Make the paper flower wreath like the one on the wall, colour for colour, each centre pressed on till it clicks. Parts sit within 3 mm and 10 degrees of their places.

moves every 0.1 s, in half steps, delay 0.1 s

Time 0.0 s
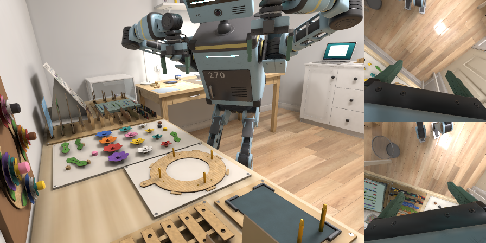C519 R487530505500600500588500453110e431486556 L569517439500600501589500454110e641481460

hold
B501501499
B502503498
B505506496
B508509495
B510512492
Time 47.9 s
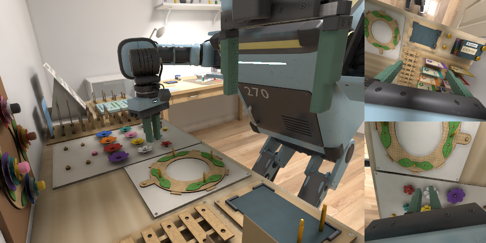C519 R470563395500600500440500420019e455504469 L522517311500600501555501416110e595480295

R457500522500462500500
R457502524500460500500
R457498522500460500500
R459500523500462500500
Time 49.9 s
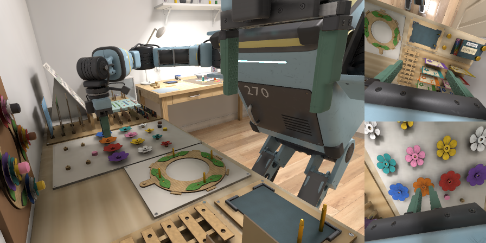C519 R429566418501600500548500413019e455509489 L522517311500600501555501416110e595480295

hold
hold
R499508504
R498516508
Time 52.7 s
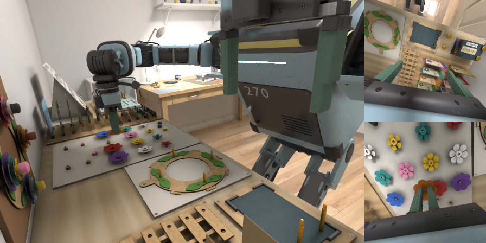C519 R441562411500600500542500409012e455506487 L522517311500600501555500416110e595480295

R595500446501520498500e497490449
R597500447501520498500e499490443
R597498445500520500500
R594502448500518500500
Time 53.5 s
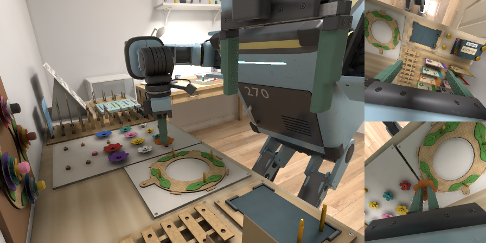C519 R481562389500600501517501401012e456504460 L522517311500600501555500416110e595480295

R515504492
hold
R500500500
hold
hold
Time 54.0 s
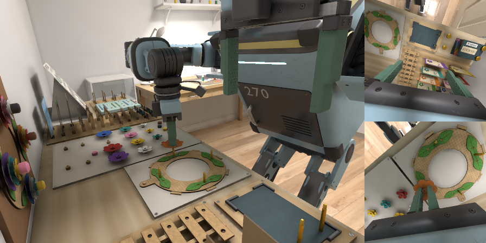C519 R485563386500600500516500401012e456505457 L522517311500600501555500416110e595480295

R500504500
R500508500
R500512500
R500516500
R500528500
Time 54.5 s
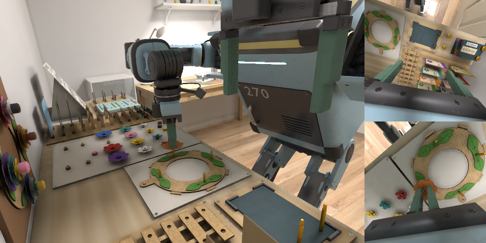C519 R485565386500600500516500401012e456506457 L522517311500600501555501416110e595480295

R500536500e501510496
R500526500e501504496
R500512500e500504500
hold
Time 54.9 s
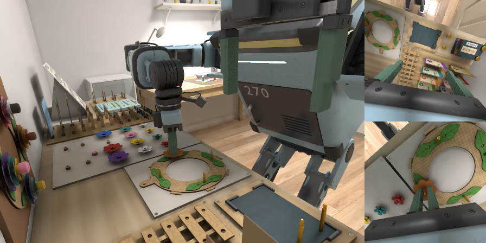C519 R485571386500600500516500401012e456507456 L522517311500600501555501416110e595480295

R498500499
hold
hold
R500500500500500500507
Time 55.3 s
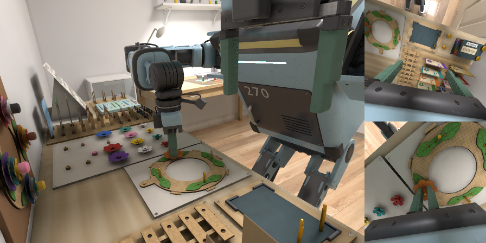C519 R485571386500600500516500401012e456508457 L522517311500600501555501416110e595480295

hold
hold
hold
R500496500
R500472500
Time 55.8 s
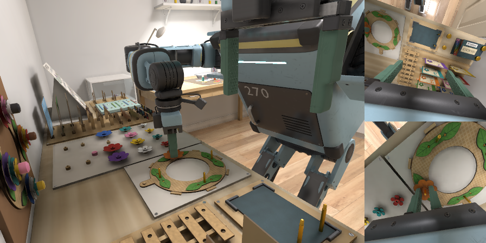C519 R485571386500600500516500401019e456508457 L522517311500600501555501416110e595480295

R497452501
R481458507500498500500
R460478513500494500500
R432492522500486500500
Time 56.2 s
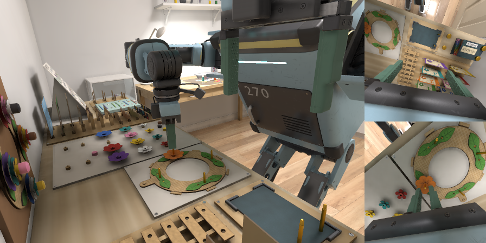C519 R484564387500600500517500401019e456505458 L522517311500600501555501416110e595480295

R409496530500480500500
R399498535500476500500
R399500535500474500500
R399500535502474501500
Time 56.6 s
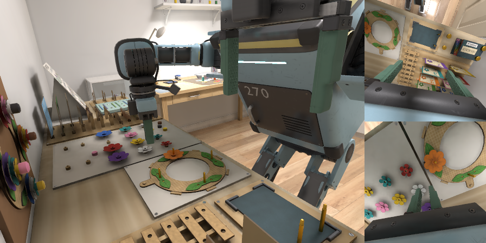C519 R466563393500600500530499404019e455505468 L522517311500600501555501416110e595480295

R401502534502476501500e499498531
R411508530499480502500
R427514525499486502500
R448514517500492500500
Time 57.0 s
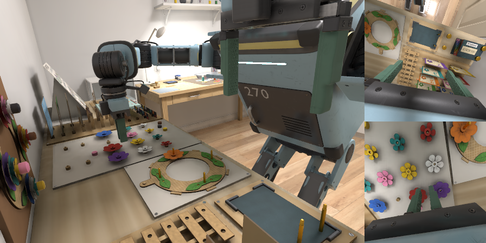C519 R445564400500600500546500411019e454506476 L522517311500600501555500416110e595480295

R469514511
R486510504
R496504501499500502500
hold
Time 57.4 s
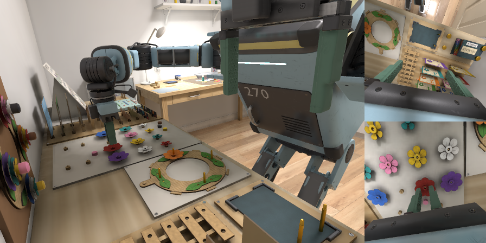C519 R438566403501600500549500413019e454508477 L522517311500600501555501416110e595480295

hold
R500506500
R498514499
R498520499
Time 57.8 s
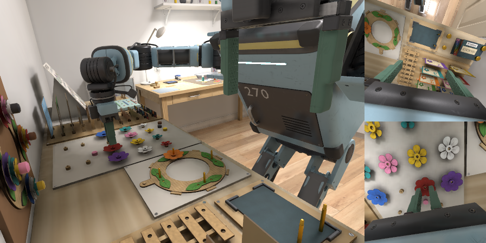C519 R437567403500600500549500413019e454508477 L522517311500600501555501416110e595480295

R500520500
R500516500
R500508500
hold
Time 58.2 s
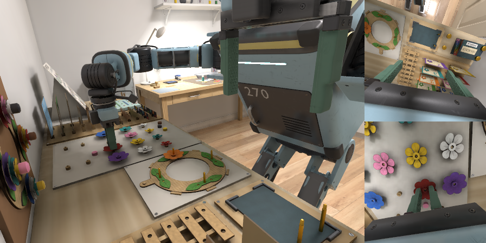C519 R437571403500600500549500413019e454510477 L522517311500600501555500416110e595480295

R500502500500500500497
hold
R500502500500500500497
hold
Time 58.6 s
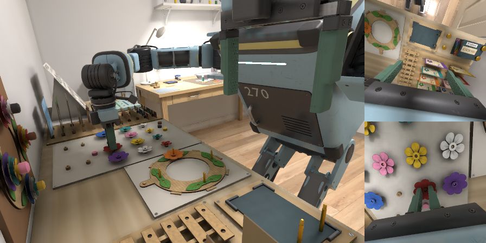C519 R437571403500600500549500413016e454510477 L522517311500600501555501416110e595480295

R500502500500500500497
hold
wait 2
R500474500
R503448499
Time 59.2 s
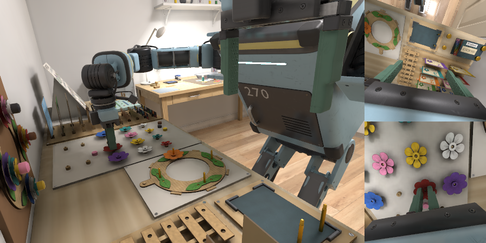C519 R437571403500600500549500413013e454510477 L522517311500600501555501416110e595480295

R512452487
R527474473
R547488452
R561494435e504486440
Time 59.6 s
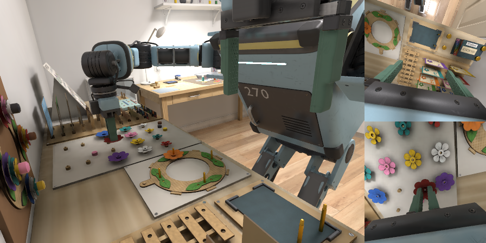C519 R441562399500600500549500413013e454507475 L522517311500600501555500416110e595480295

R569498430
R571500428
R571502428
R572500426
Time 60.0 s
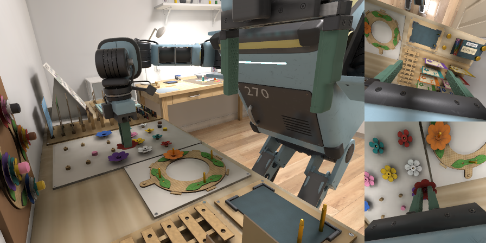C519 R456562384500600500549500413013e455505462 L522517311500600501555500416110e595480295

R571500428
R569502430
R562504436
R553506446
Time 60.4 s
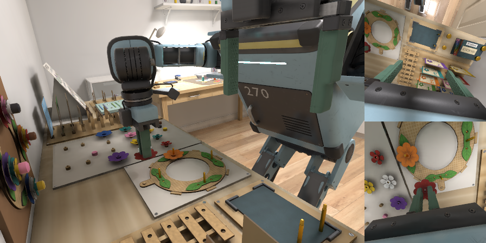C519 R471562368500600500549500413013e460505445 L522517311500600501555500416110e595480295

R537508462
R522506478
R509504490
hold
